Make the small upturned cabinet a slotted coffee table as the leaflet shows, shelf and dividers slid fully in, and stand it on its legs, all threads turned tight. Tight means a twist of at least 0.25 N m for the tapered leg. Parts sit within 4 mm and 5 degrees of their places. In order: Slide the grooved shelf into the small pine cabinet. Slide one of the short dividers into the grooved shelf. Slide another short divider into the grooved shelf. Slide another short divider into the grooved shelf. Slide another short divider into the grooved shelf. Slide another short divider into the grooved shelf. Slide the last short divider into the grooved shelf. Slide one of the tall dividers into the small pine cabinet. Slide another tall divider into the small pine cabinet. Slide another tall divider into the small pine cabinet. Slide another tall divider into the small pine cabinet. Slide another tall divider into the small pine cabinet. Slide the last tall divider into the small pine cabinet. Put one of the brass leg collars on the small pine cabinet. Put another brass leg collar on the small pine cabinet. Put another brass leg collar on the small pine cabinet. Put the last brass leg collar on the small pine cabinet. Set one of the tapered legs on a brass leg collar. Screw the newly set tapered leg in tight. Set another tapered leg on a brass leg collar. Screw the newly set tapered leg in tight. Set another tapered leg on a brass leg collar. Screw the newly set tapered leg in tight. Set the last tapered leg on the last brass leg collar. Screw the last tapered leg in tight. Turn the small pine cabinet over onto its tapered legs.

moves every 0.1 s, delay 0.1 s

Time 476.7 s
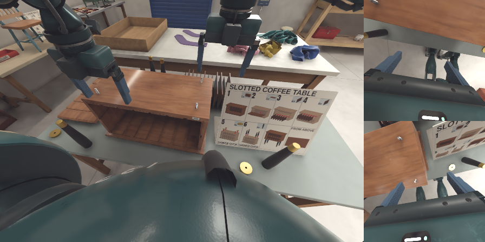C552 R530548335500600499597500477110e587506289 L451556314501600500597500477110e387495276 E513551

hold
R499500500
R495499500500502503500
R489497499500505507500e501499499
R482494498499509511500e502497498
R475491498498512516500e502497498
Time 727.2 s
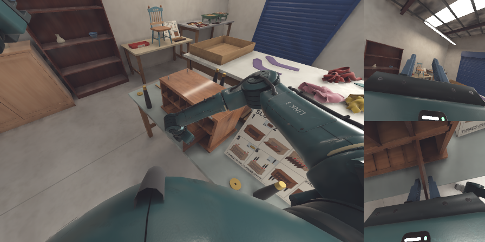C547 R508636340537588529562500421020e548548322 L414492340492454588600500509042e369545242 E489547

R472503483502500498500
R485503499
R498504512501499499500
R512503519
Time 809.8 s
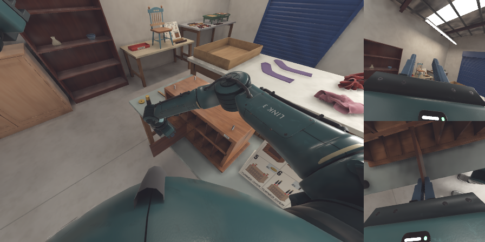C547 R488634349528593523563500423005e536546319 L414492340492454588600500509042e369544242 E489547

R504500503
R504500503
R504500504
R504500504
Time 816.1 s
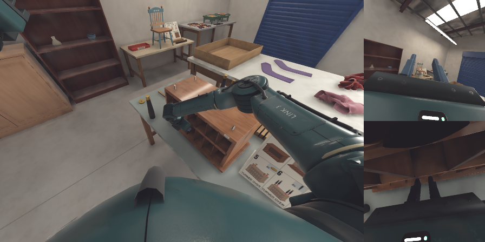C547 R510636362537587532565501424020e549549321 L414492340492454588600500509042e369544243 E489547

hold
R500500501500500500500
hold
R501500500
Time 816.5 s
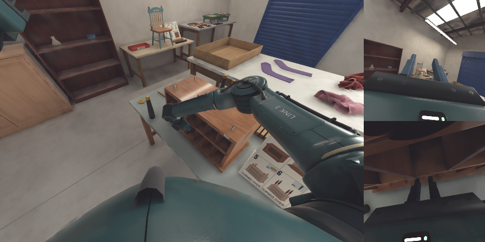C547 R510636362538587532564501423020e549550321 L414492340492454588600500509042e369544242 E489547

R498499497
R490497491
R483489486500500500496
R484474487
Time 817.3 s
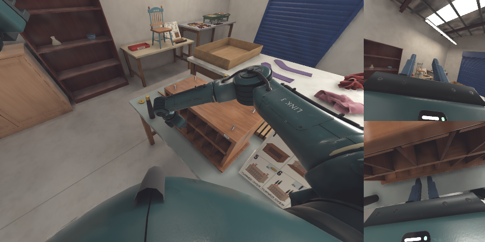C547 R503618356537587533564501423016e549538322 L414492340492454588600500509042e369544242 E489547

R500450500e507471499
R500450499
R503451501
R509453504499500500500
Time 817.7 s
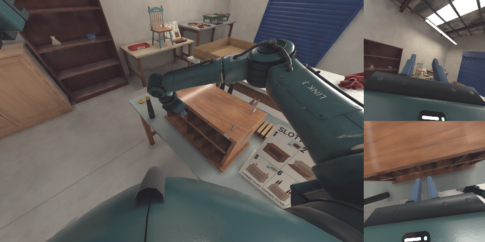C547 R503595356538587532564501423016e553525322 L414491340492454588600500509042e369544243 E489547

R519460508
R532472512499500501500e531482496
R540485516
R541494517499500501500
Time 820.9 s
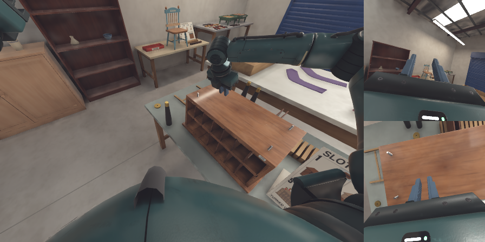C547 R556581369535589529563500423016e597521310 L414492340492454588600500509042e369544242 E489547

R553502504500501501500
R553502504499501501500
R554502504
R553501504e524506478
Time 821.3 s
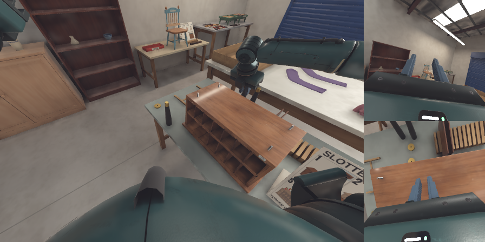C547 R579581370535589528562500422016e610524300 L414492340492454588600500509042e369544242 E489547

R553502503500501501500e522504477
R554502503
R554503504
R553507504499501500500
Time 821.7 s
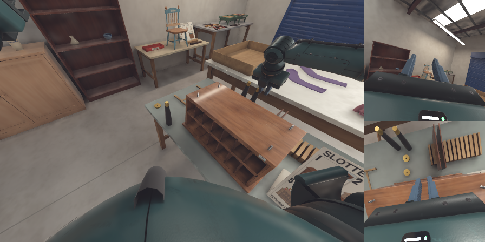C547 R603582372534590528562501421016e619527291 L414491340492454588600500509042e369544242 E489547

R551512504
R549518504
R546525503500501501500e505506493
R541532503
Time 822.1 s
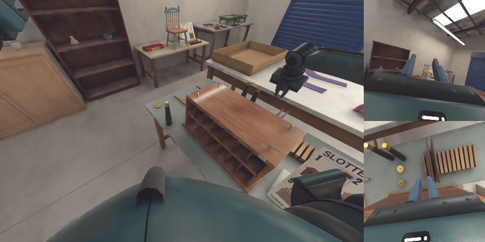C547 R624590373534590526561501421016e622531286 L414491340492454588600500509042e369544242 E489547

R537537503
R532543503
R528545503
R526545502500500501500
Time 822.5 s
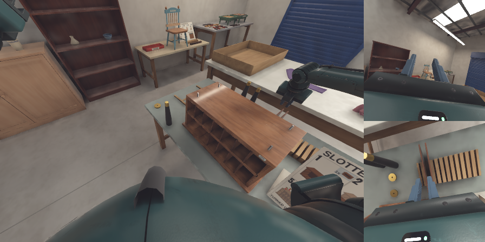C547 R639608374534590526560500420016e621536289 L414491340492454588600500509042e369544242 E489547

R523542502
R517532502
R510521501
R505511501
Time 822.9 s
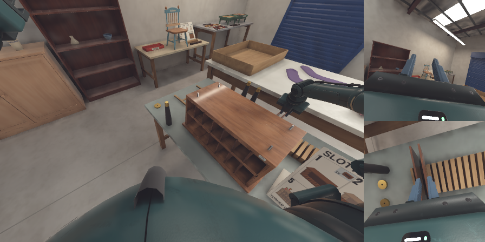C547 R648622375533591526560501420016e618542293 L414491340492454588600500509042e369544242 E489547

hold
R500501500
hold
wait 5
R500507501e496500505
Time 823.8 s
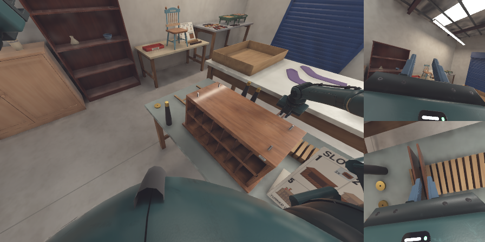C547 R648623375533591526560501420016e617543293 L414491340492454588600500509042e369544242 E489547

R500514502
R500516502
R501516500
R500515500
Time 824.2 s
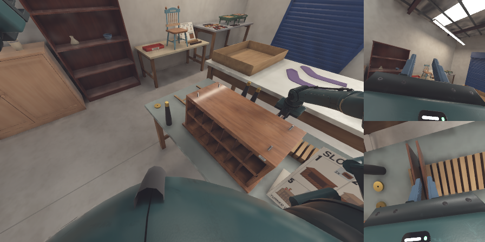C547 R648629375533591526560501420016e615546296 L414492340492454588600500509042e369544242 E489547

R500515500
R500513501
R499511500
R500506500
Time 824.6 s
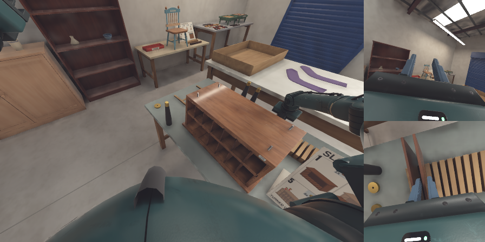C547 R648635376533591526560501420016e612549298 L414492340492454588600500509042e369544242 E489547

R500502500
hold
R500500500500500500484
R500500500
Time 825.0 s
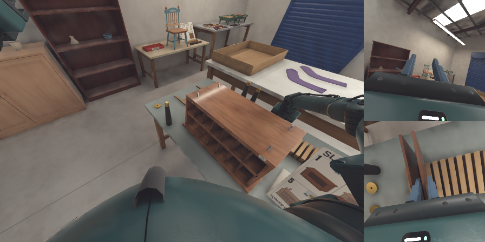C547 R648636375533591526560501420016e612550298 L414492340492454588600500509042e369544242 E489547

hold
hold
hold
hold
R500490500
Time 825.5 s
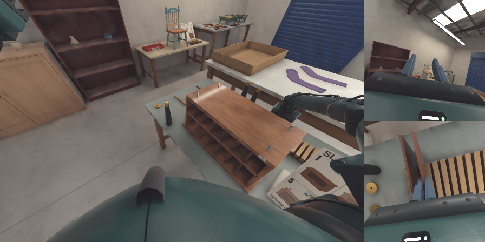C547 R648636376533591526560501420005e612550298 L414492340492454588600500509042e369544242 E489547

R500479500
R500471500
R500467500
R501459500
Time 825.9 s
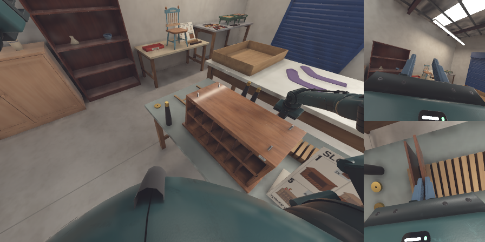C547 R648626375533591526560501420007e617543294 L414492340492454588600500509042e369544242 E489547

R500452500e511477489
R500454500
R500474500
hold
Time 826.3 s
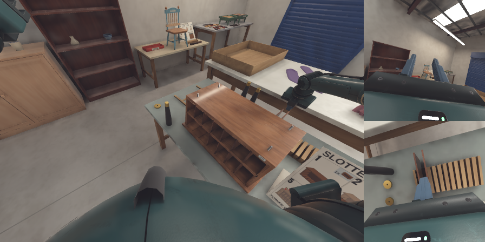C547 R648608376533591527560502420000e620537290 L414492340492454588600500509042e369545242 E489547

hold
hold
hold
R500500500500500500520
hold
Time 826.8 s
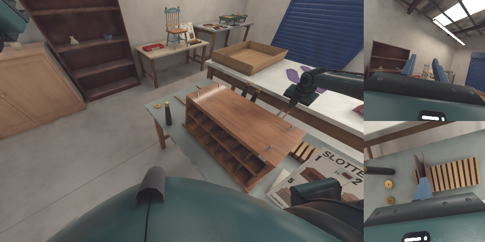C547 R648608376533591526560501420000e620537290 L414492340492454588600500509042e369545242 E489547

hold
hold
hold
hold
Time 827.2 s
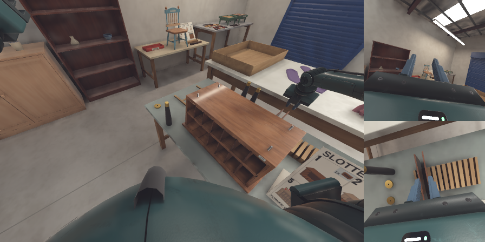C547 R648608376533591526560501420020e620537290 L414492340492454588600500509042e369545242 E489547

R499496499
R495486496
R493482494500500500496
R493487494
R496499496
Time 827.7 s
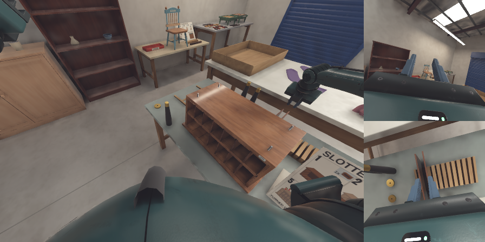C547 R646602374533591526560501420016e622535287 L414492340492454588600500509042e369545242 E489547

R500514500
R503525503
R503527504
R504527503
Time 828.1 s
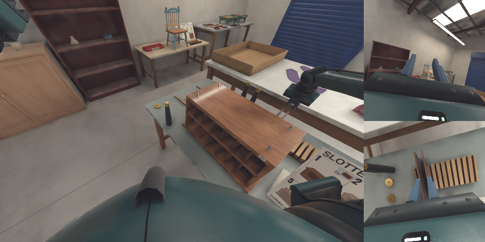C547 R646609374533591526560501420016e621537289 L414492340492454588600500509042e369545242 E489547

R504526503
R503525503
R503521503
R502516503
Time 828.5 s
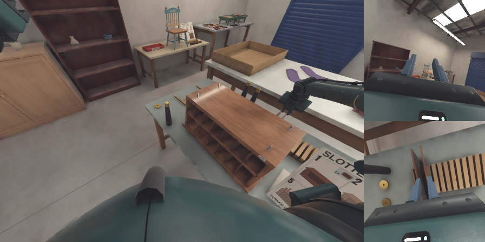C547 R648620375533591526560501420016e617542293 L414492340492454588600500509042e369545242 E489547

R501508501
hold
R500500500
hold
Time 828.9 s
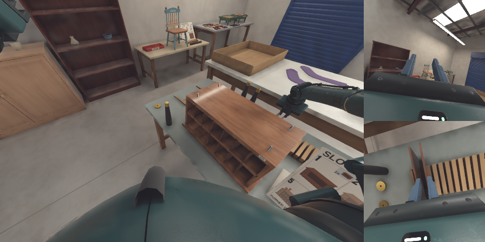C547 R648623376533591526560501420016e617543294 L414492340492454588600500509042e369545242 E489547

hold
hold
R502503498502500501500
R504508497504501502500
R504511498503501502500
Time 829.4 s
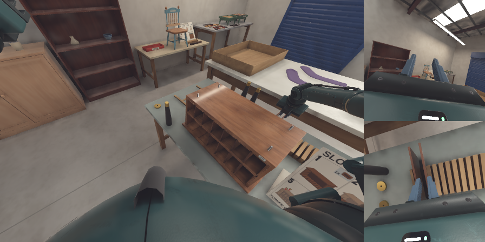C547 R649625375532590529560504420016e618544293 L414492340492454588600500509042e369545242 E489547

R502513499e497504504
R500514500e495505505
R499513501e495507505
R499513500e495506505
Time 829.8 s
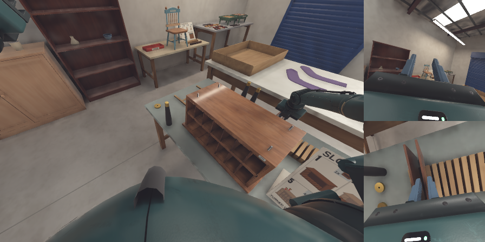C547 R649631375531590529560505420016e616546295 L414492340492454588600500509042e369545242 E489547

R500512500
R499511501
R500510501
hold
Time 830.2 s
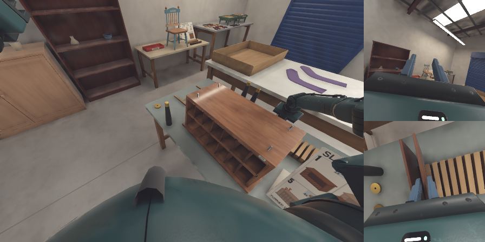C547 R649636375531590529560505420016e614549296 L414492340492454588600500509042e369545242 E489547

hold
R500500500
R500500500500500500484
hold
hold
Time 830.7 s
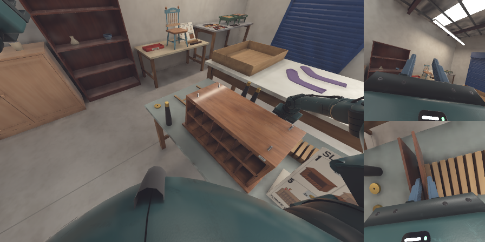C547 R649636375531590529560505420008e613550297 L414492340492454588600500509042e369545242 E489547

hold
hold
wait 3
R500490499
R501479499
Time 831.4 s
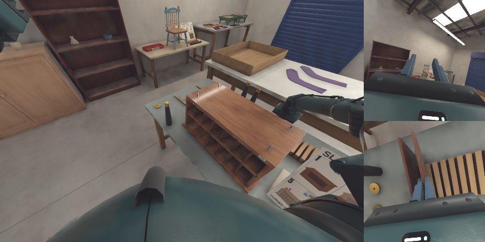C547 R649636375531590529560505420005e614548296 L414492340492454588600500509042e369545242 E489547

R501471499
R500467500
R500459500
R500452500
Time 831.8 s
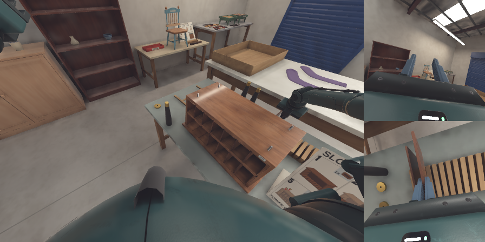C547 R649622375531590529560505420005e619541291 L414492340492454588600500509042e369545242 E489547

R500449500
R500453501e506484491 Le500499500
R500464501e503487494
R500476500
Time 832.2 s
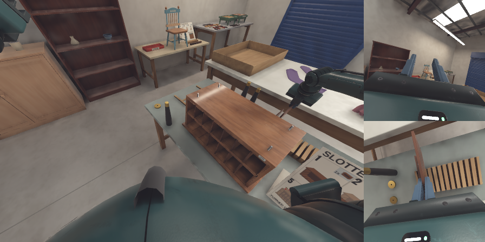C547 R649602375531590530560506420005e622535286 L414492340492454588600500509042e369544242 E489547

R500488500
hold
hold
hold
